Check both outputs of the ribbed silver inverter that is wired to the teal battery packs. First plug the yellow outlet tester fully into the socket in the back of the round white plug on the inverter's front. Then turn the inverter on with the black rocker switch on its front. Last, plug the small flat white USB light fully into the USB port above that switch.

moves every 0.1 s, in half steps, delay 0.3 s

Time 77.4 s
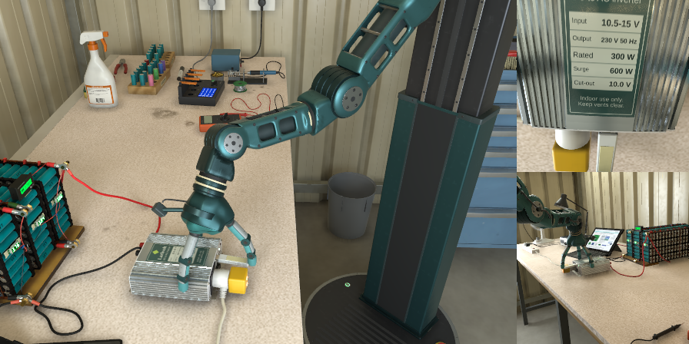C532 R475659426505600499555498583148t500413650i575543651m434538654e538590475

Rt500529506i457474505m531482501
Ri458474505m531483501
Rt500521506i468480507m523487502
Rt500507503i490494504m508496502
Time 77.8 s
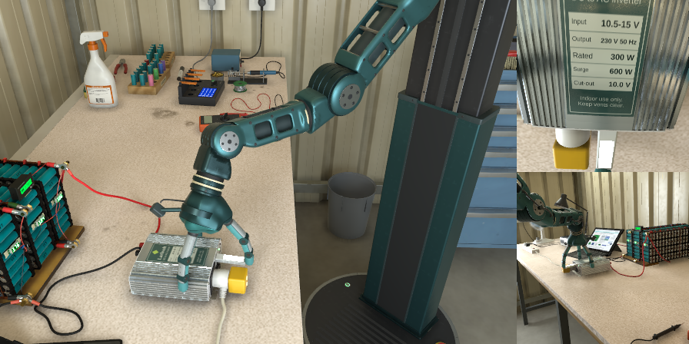C532 R475659426507600499555497584148t500412650i575543651m437536656e537589474

Rt500499500i501500500m499500500
Rt500499500i501501499
Rt500499500i502501499m499501501
Rt500499500i502501499m499501501
Rt500495497i505503496m493504497
Rt500489493i511506491m484509490
Rt500491493i511506491m481511487
Rt500495496i507504494m486508490
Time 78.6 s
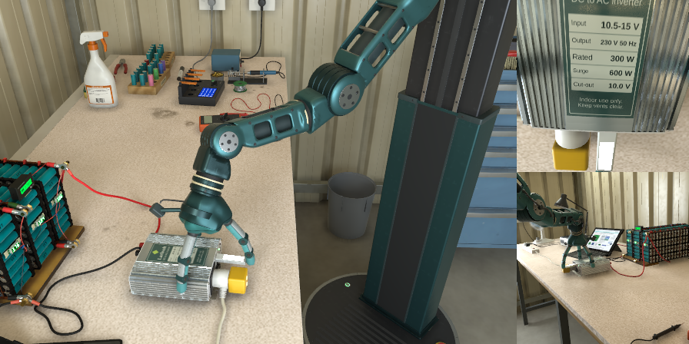C532 R475659426507600500555497584148t500408649i578545649m433538655e536588474

Rt500501499i501501499m492504495
Rt500502501i498499502
hold
hold
